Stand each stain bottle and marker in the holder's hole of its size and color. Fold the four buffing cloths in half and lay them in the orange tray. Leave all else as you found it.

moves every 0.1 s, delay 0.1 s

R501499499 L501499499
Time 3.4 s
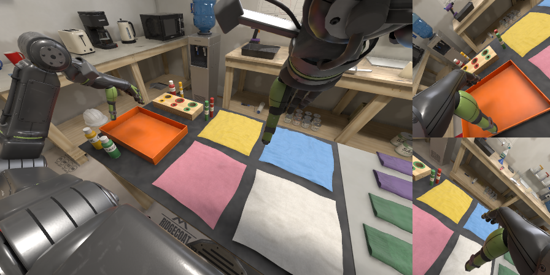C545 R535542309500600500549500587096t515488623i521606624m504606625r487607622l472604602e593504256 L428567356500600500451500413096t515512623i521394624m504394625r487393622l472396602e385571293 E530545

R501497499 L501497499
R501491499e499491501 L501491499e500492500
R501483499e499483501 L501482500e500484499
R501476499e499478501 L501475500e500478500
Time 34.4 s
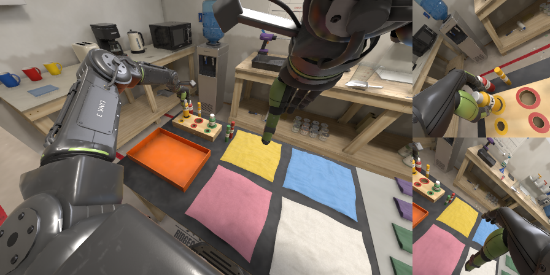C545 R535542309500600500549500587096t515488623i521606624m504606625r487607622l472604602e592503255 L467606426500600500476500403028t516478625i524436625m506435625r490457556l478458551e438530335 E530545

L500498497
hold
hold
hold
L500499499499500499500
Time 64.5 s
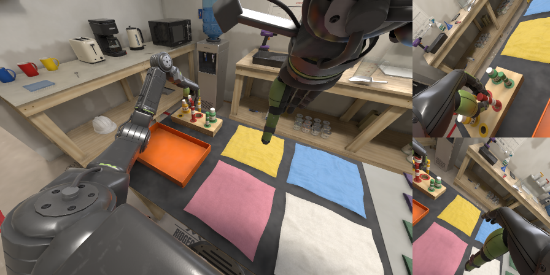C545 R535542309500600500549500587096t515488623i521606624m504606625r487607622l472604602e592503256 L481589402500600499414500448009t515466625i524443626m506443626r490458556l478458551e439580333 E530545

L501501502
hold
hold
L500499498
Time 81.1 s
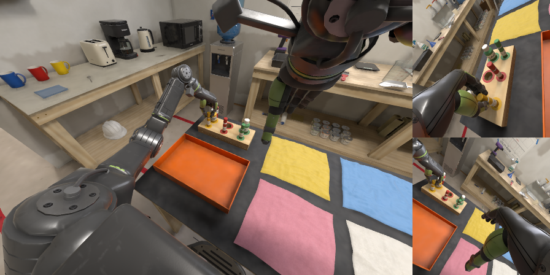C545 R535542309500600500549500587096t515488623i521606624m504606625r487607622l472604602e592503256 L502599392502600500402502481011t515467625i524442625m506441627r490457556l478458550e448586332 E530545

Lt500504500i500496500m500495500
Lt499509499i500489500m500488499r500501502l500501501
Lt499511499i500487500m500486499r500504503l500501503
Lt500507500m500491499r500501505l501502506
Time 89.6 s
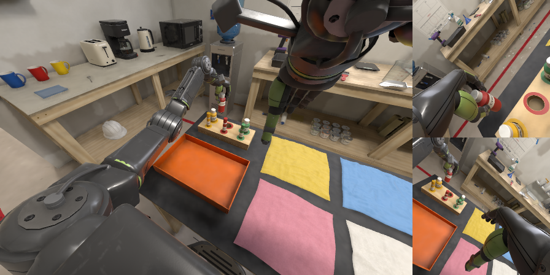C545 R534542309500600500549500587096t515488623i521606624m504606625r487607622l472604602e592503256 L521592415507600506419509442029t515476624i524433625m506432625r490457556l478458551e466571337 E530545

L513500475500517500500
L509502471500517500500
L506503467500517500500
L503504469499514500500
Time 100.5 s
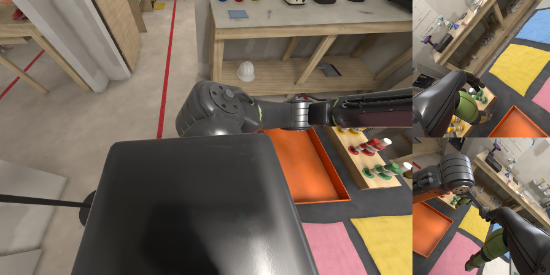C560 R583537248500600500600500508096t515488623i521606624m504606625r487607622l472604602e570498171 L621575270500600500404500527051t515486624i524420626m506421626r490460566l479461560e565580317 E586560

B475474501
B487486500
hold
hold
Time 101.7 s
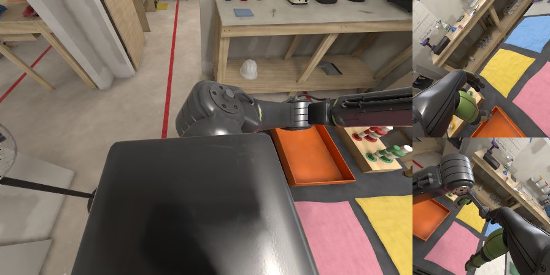C560 R584537249500600500600500508096t515488623i521606624m504606625r487607622l472604602e572499173 L622575271500600501404500527051t515486624i524420626m506421626r490460566l479461560e566580319 E586560

E494499
E476498
E447495
E415492
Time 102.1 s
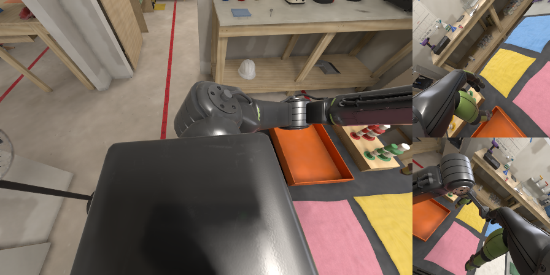C560 R584537252500600500599500510096t515488623i521606624m504606625r487607622l472604602e573499175 L621575274500600501403500525051t515486624i524420626m506421626r490460566l479461560e563580321 E584560

E386489
E363487
E348486
E341485
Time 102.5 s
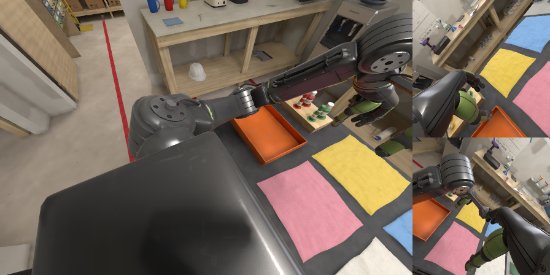C558 R569538285500600500586500551096t515488623i521606624m504606625r487607622l472604602e592499210 L593576321500600500402500482051t515486624i524420626m506421626r490460566l479461560e521581339 E560558

E343486
E354487
E374488
E402491
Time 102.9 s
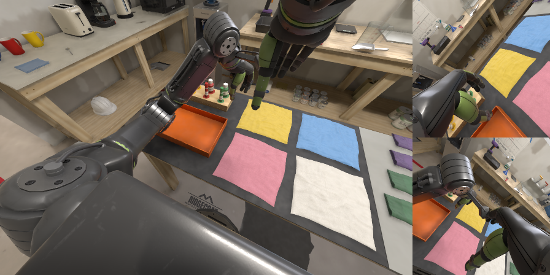C554 R522539316500600500535500594096t515488623i521606624m504606625r487607622l472604602e587500272 L518577359499600500435500424051t515486624i524420626m506421626r490460566l479461560e451582328 E521554

E435494
hold
hold
hold
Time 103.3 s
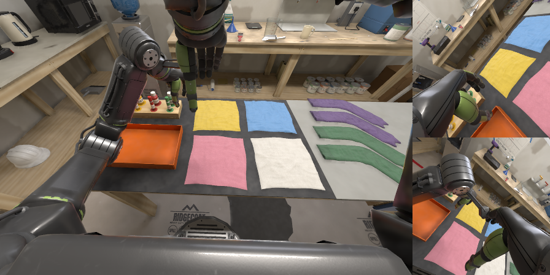C552 R492539318500600500500500600096t515488623i521606624m504606625r487607622l472604602e568501299 L474577357499600500465500406051t515486624i524420626m506421626r490460566l479461560e422582305 E501552

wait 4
Li500499500
Lt500506501i499493501m500496500r500501505l500500501
Lt500515501i498483501m500487501r499499525l501502514
Lt500522499i497481500m499478500r496474550l499491538
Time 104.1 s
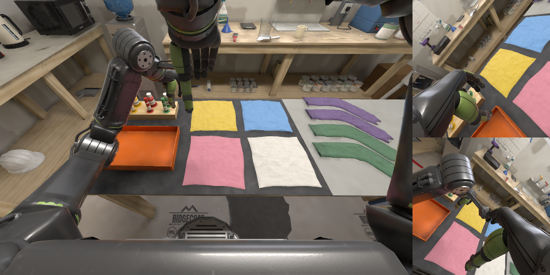C552 R491539318500600500499500600096t515488623i521606624m504606625r487607622l472604602e567501300 L473577357499600500466500406053t515487625i524418626m506420626r490460567l479461560e421582304 E500552

Lt500520497i498482497m498478499r497442550l493459547
Lt500512498r498441530l492435528
Lm499493499r500457506l492446505
Lr501482498l499474494
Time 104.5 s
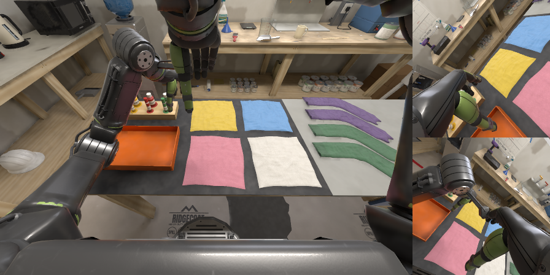C552 R491539318500600500499500600096t515488623i521606624m504606625r487607622l472604602e567501300 L473577357499600500466500406096t515512623i521398626m504395625r487406624l472413609e421582304 E500552

Lr500492498l500490495
R503500499t500511501i500489501m500488500r500488500l500491504 L501500498t500489501i500509500m500512500r500509499l502517505
R508501499500499500500e509499497 L500503498t500484501l501506503e495500498
R515503500t500513501i500487500m500488500r500489500e517497493 L500507498t500486501i500509500m500512500r500511500l501505502e489499496
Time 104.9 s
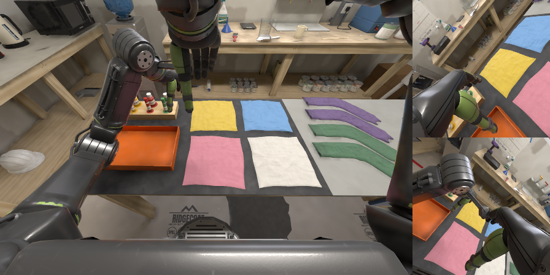C552 R492539318500600500499500600096t515490624i521603625m504604625r488604622l472602603e568501300 L473577357499600500466500406096t515510624i521400626m504396625r487397622l472401605e421582304 E500552

R522505500500498500500t500512500i500489500m500488500r500489500l501493503e525500493 L499510497500499500500t500488500i500508499m500512500r500511500l500507501e485499495
R530508501500497500500t500512500i500488500m500488500r500488500l501487503e533508495 L499515496t500489500i500510500m500512500r500511500l500511502e483501493
R538510503500496500500t500511500i500495500m500489500r500489500e541515495 L499520495500499500500t500495500i500510500m500511500r500511500e484505490
R542511503500496500500t500504500i500495500m500495500r500495500e545520493 L499523495500499500500t500496500i500504500m500505500r500505500
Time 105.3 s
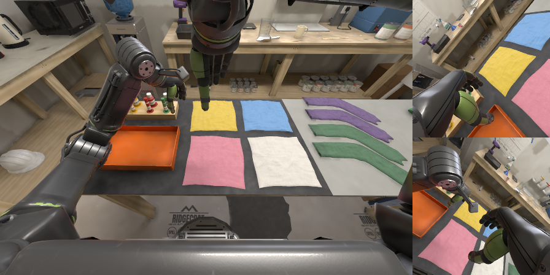C552 R501542318500600500496500600065t515507624i521586625m504587625r488587622l473590608e578502297 L472582356499600500467500406063t515492625i521414626m504413625r487413622l472414609e415582302 E500552

R543512503500495500500t500499500i500499500m500499500r500497500e545522489 L499523495500498499500t499500500i500499500m499500500r500503500
R542513503500495500500t500509499i500493499m500498499 L500523492t500488499i500504499m500502499
R541514503500496500500t500502500i500498500m500499500 L502520489t500498500i500502500m500501500
R535520503500496500500t501513499i500493500m500495500 L505519486500499500500t501488498i500508499m500505499
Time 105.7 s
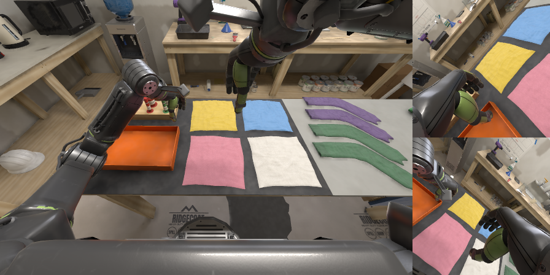C552 R518547320500600500489500599055t515512624i521581625m504582625r488581622l473583609e597511293 L471592354500600500469500405054t515487624i521418626m504418625r487418622l472417609e411587297 E500552

R524529503500495500500t500497500i500501500m500500501 L507516484t500504500i500499500m500500501
R515538504500495500500 L509515482i500499500
R508541505500495500500m500502500 L510513482
R505542505500496500500 L510512482
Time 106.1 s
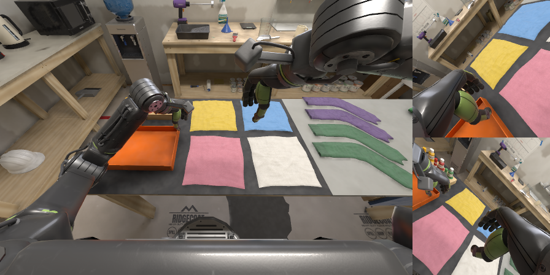C552 R530560323500600500482500598048t515516624i521579625m504580626r488581622l473583609e610523288 L474600347500600500470500405048t515484624i521421625m504420625r487419622l472417609e411593293 E500552

R504542504500496500500 L510512481500499500500
R503542504500496500500 L511512480
R503543504500496500500 L511511481
R503543503501497500500 L510512481
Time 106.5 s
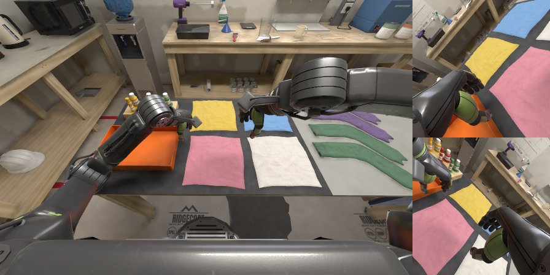C552 R532582325500600500475500597052t515513624i521580625m504580625r488581622l473583609e615537288 L480606339500600500471500404052t515486624i521420625m504419626r487419622l472417609e413599289 E500552

R502542501501497500500 L510512482
R500542500 L509514483
R500543500500499500500 L508517485
R499543500 L506520489
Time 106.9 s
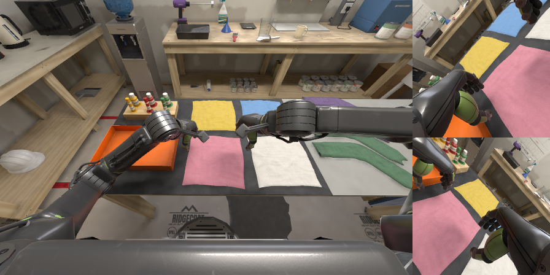C552 R533601326500600500472500596052t515513624i521580625m504580625r488581622l473583609e616548288 L484613331500600500471500404052t515486624i521420625m504419626r487419622l472417609e414603286 E500552

R499543499 L503522493
R499539499500500501500e497520501 L500521497
R499532499e498514501 L499518498
R499524499 L499514499
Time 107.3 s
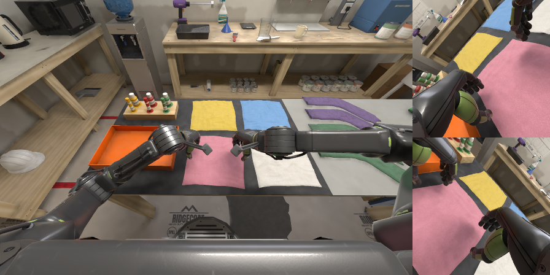C552 R533617326500600500471500596052t515513624i521580625m504580625r488581622l473583609e615555289 L486621329500600500471500404052t515486624i521420625m504419626r487419622l472417609e413606282 E500552

R499517499500499500500 L499509499
R500508499 L499504499
R500503499
L500500499
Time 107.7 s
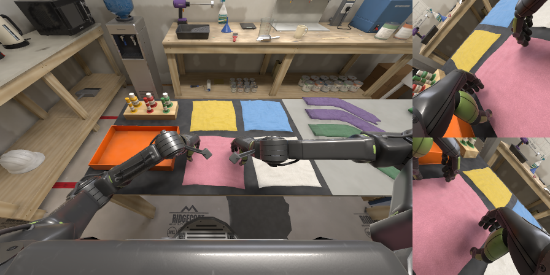C552 R533626326500600499470500595052t515513624i521580625m504580625r488581622l473583609e614559289 L486625329500600500471500404052t515486624i521420625m504419626r487419622l472417609e412607279 E500552

hold
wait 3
R499497499 L498499499
hold
hold
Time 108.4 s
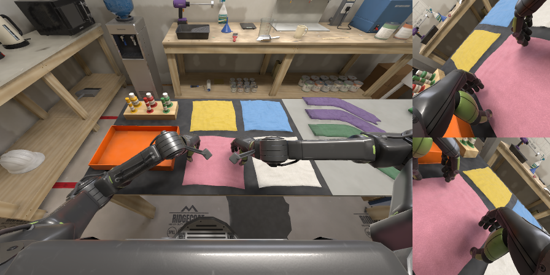C552 R533626326500600500470500595052t515513624i521580625m504580625r488581622l473583609e614559289 L485626329500600500471500404052t515486624i521420625m504419626r487419622l472417609e412607279 E500552

hold
R500501499 L500500499
R499502499 L500501499
R499504499 L500504499
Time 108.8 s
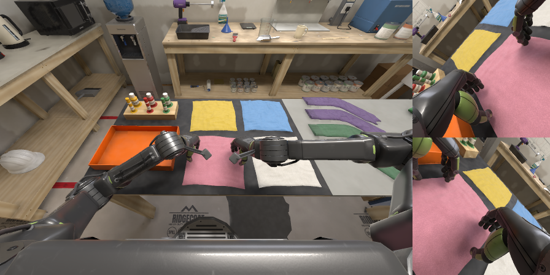C552 R533626326500600500470500595052t515513624i521580625m504580625r488581622l473583609e614559289 L485626329500600500471500404052t515486624i521420625m504419626r487419622l472417609e412607279 E500552

R499506500 L500506500
R499509500 L500508500
R499510500 L499509499
R499509500 L499508499
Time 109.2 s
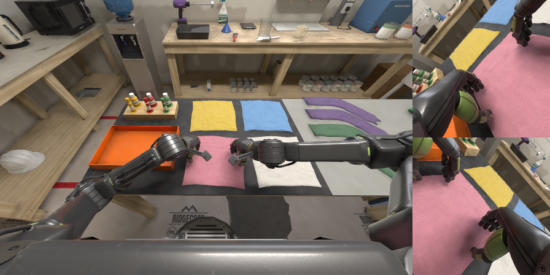C552 R533629327500600500470500595052t515513624i521580625m504580625r488581622l473583609e614560289 L486629329500600500471500404052t515486624i521420625m504419626r487419622l472417609e412608278 E500552

R499508499 L500507499
R499505499 L500505499
R500503499 L500502499
hold
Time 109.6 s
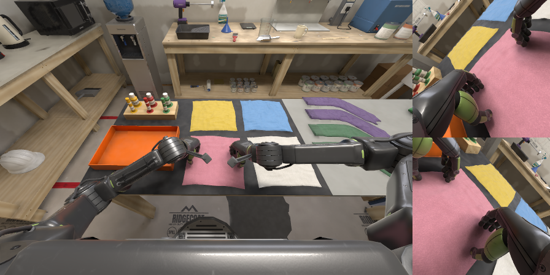C552 R533632327500600500470500595052t515513624i521580625m504580625r488581622l473583609e613563289 L486632329500600500471500404052t515486624i521420625m504419626r487419622l472417609e412609276 E500552

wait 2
L499500499
R499500500 L499501499
R499501500 L499501499
R500502499 L500502499
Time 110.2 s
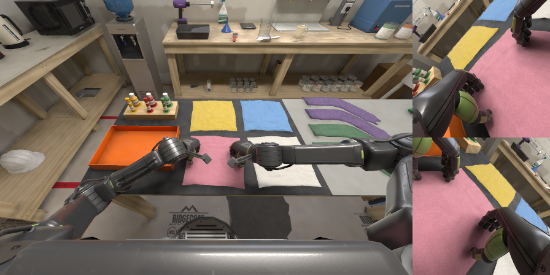C552 R533633327500600500470500595052t515513624i521580625m504580625r488581622l473583609e613563289 L486633329500600500471500404052t515486624i521420625m504419626r487419622l472417609e411609276 E500552

R500503499 L500503499
hold
hold
R500503498500500500500m500502501 L499503499500500500500
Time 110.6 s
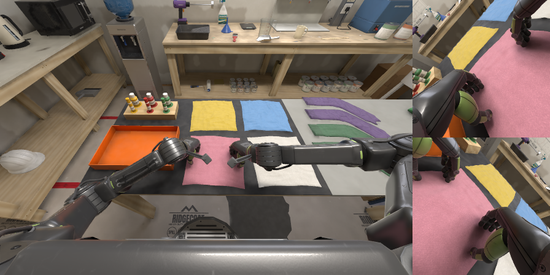C552 R533633328500600500470500595052t515513624i521580625m504579625r488581622l473583609e613563290 L486633330500600500471501404052t515487624i521420625m504420625r487419622l472417609e412609276 E500552

hold
R500503498501501500500 L499503498501500500500m500499500
Rt500500501m500502501
R500503499502500501500 L499503498502500500500e496499498
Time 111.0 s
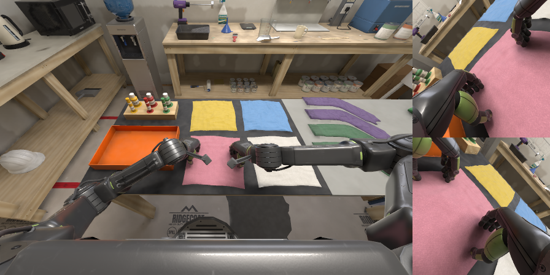C552 R533633327500600502471498596052t515513624i521580625m504580625r488581622l473583609e613564290 L486633330500600502471502404052t515486624i521420625m504420625r487419622l472417609e411609276 E500552

R500503499 L499503499502500499500t501501501
R500504498502500501500
Rt501501500m500499499 L499504499501500500500
R501504499
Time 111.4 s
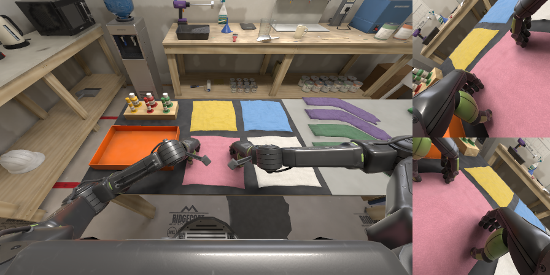C552 R533633327498600504470496595053t514513625i521580625m504581626r488581622l473583609e614564289 L486633330501600503471503404052t515486624i521420625m504419625r487419622l472417609e410609276 E500552

hold
hold
hold
Rt501510500i500490500m500490500r500489500l500490500 Lt500490500i500510500m500511500r500511500l500510500
Rt501511499i500495500m500498500r500494500l500494500 Lt501489499i500505500m500503500r500506500l500506500
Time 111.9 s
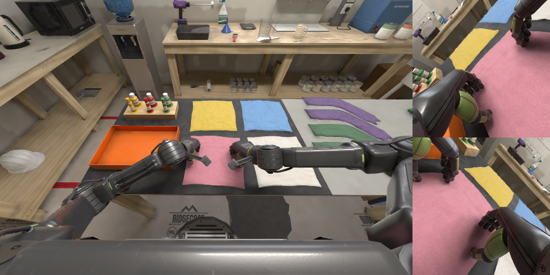C552 R533633327498600504470496595050t515514624i521578625m504578625r488579622l473581609e614564289 L486633330501600504471504404049t515486625i521422625m504421625r487421622l472420609e410609276 E500552

R500504500500500499500t502527495i500488499m500494499r500495500l500495500 Lt502473494i500513498m500506498r500506500l500505500
Rt505543485i499481495m500491497r500497500l500497500 L499504501500499500500t505457485i500520495m500510497r500504500l500503500
R500503503500500500500t505545483i499479494m500488497 Lt505456483i499521494m500512497l500504500
R499501501t504529486i500483494m500487497r500493500l500493500 L500501501499500500500t503476489i499516495m500512498r500507500l500507500
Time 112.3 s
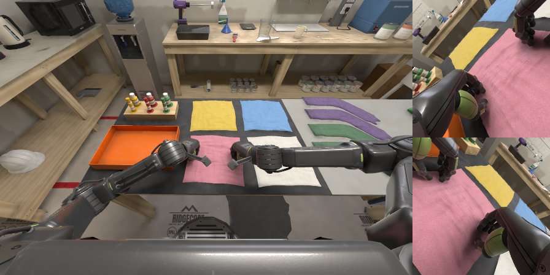C552 R533634327499600503470497595006t517545617i520561622m504570623r488573622l473574609e613564289 L486633330501600503471503404004t517454617i521439622m504431623r487428622l472426609e410609276 E500552

Rt497473510i501511504m500502503r500499500l500499500 Lt497527510i500489504m500497503r500501500l500501500
Li501487504m500494504
Rl500502500 Li501485504
R499500500499500500500t499487503i500509502m500506502 Li501486502m500493502
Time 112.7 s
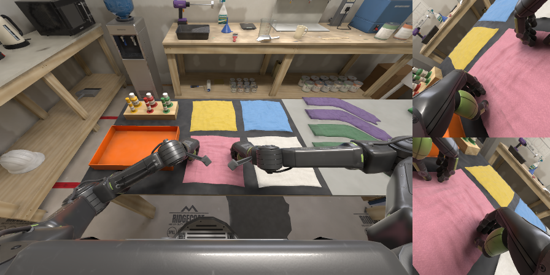C552 R533633327499600503470497595019t515533623i521566625m504567625r488571622l473572609e614564289 L486633329501600502471503404019t515468623i521435625m504433625r487430622l472428609e411609276 E500552

Rt500489502i500503500m500504501 Lt500509502i501490501
Rt500489502m500504501 Lt500510502m500495501
Rt500499502i500495500m500497501r500494500l500495500 Lt500500501i500502500m500504500r500506500l500505500
Rt500501501i500495500m500496500 Li500506500
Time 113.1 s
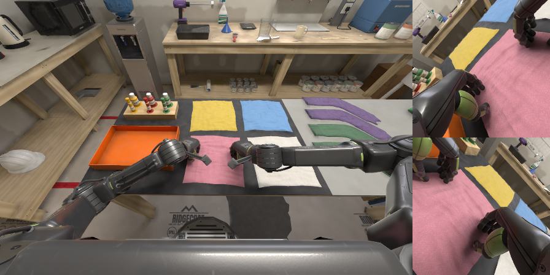C552 R533633327499600502470497595027t515529624i521571625m504570625r488571622l473572609e613564289 L486633330501600502471503404030t515472624i522424626m504429626r487430622l472428609e411609276 E500552

Rt500502501i500495500m500495500r500494500l500495500 L499503498t500498501i499507500m500506500r500506500l500505500
Rt500504500i500495500m500493499r500494500l500495500 Lt500498500i500507499m500506499r500506499l500506500
Ri500495500m500494500r500494500l500495500 Lt500498500i500508499m500506499r500506500l500506500
Rt500504500i500495500m500495500r500494500l500495500 Lt500497500i500507499m500506499r500506500l501506500
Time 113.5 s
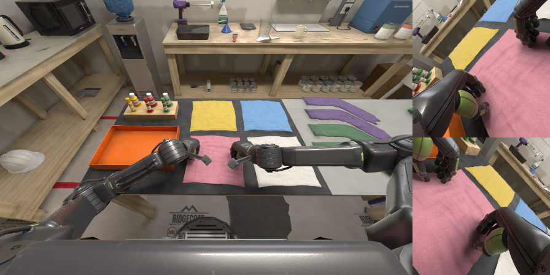C552 R533633327499600502470498595017t515532624i521564625m504564625r488563622l472565609e613564289 L486633330501600502471502404020t514469624i521433626m504436625r487438622l472435609e411609276 E500552

Rt500504500i500495500m500495500r500494500l500495500 Li500505500m500505500r500505500l501506500
Rt500505500i500495500m500495500r500494500l500495500 Lt501497500i500504500m500504500r500506500l500506500
Rt501506500i500495500m500495500r500494500l500495500 Lt501496500i500504500m500504500r500506500l500506500
Rt501507500i500494500m500495500r500494499l500495500 Lt501495500i500505500m500504500r500506500l500506500
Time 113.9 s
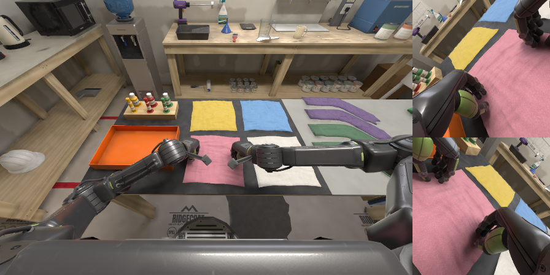C552 R533633327499600502470498595009t514533625i521558626m504557626r487555622l472559609e613564290 L486633330500600502471502404012t514468624i521440625m504442625r487445622l472443609e411609277 E500552

Rt501503499i500494500m500494500r500494499l500495500 Li500504500m500504500r500506500l500506500
Ri500494500m500494500r500495500l500494500 Lt501494500i500505500m500504500r500505500l500506500
Ri500494499m500494500l501494500 Lt501493499i500505500m500504500
Rt501505499i500498499m500499499r500498500 Lt501497499i500505500m500504500
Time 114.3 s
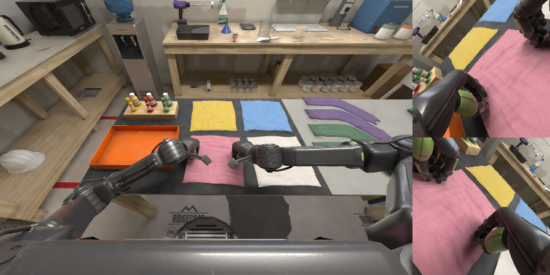C552 R533633327499600502470498595002t515534625i521551626m504551626r487548622l472552609e613564290 L486633329501600502471502404006t514467625i521445625m504447625r487452622l472450610e411609277 E500552

Rt502522493i499491496m500496497 Li500505500m500505500
Rt505537483i498485492m501492495 Li500505499m500504500
Rt507546474i498481489m501489494 Lt501496499i500503499m500499500
Ri497480488 Lt502479494i499508497m500503498
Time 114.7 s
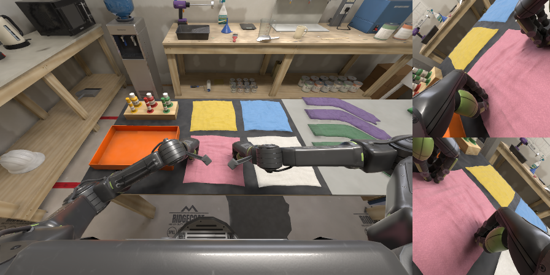C552 R533633327499600502470498595000t514541623i521547625m504547624r487547622l473549609e613564290 L486633329500600502471502404000t514467625i521451625m504452625r487453622l472452610e411609277 E500552

Rt507538477 Lt505464484i498514492m501507495
Ri497479488 Lt507456475i498520489m501511494
R500501501
Lt507464478
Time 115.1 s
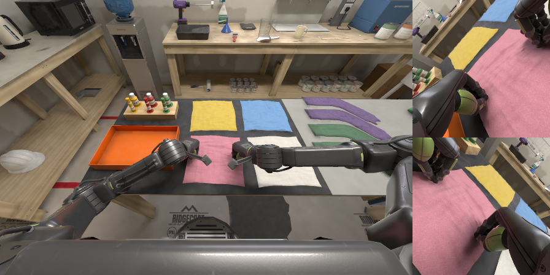C552 R533633327499600502470498595000t513544623i522547624m505548624r487547622l473549609e613564289 L486633329501600502471502404000t514456622i521453624m505453624r487453622l472452610e411609276 E500552

R500500501500501499500 L499500501i498521489
R500498501 L499499501500499500500m500511494
R500494501500502500500 L499495501500498500500i498522488
R500489500500503500500 L499491500499497500500
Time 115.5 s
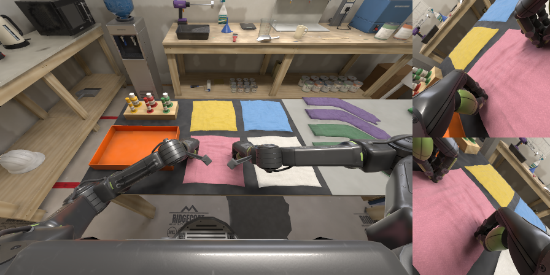C552 R533633327500600502471498596000t514545622i522548625m505548624r487547622l473549609e613564289 L486633329501600502472502404000t513455622i521451625m504453624r487453622l472452610e411609276 E500552

R500488499500503500500 L500489499499497500500t508466479i497523488m502511494
R499491499499502500500 L500491498500497500500
R499495499 L500494499
R499497499500501500500t506529483i497483491m500492495r500504500l500504500 Lt505481491i498512494m501504497r500496500l500496500
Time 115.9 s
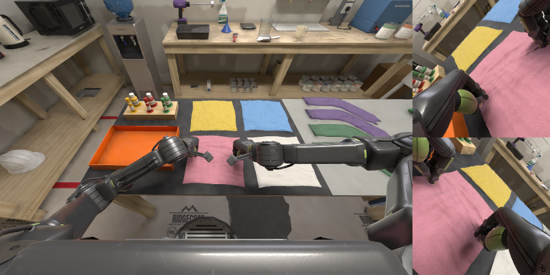C552 R533629327499600501475499597000t514545622i522548625m505548624r487547622l473549609e613562289 L486629329500600501476501403000t513453621i522452625m503453625r487453622l472452610e413609277 E500552

Rt504521488i498488494m499495497 Lt503487494i499507496m501502498
Rt502513494i499493497m499498499 Lt502492496i499505498m501500499
Rt501504497i499497499m498500500 Li499505498m500501499
Rt500496500i500501500m499502501 Lt500501500i499502500m500499501
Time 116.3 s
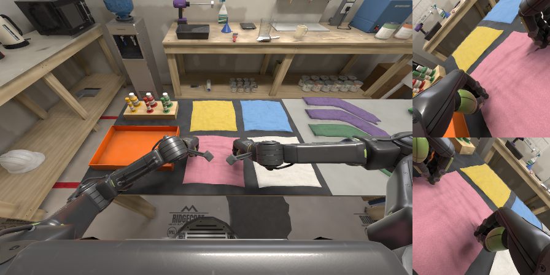C552 R533629327499600501476499597000t514545622i523550625m504549625r487551622l473553609e613562290 L486629329500600501476501403000t514454622i523450625m504451625r487449622l472448610e413609278 E500552

Lt500503501i499500500
R500500499 Lt500503500i499500500m500499501
hold
Rt502517493i499491497m501496498 Li500501500
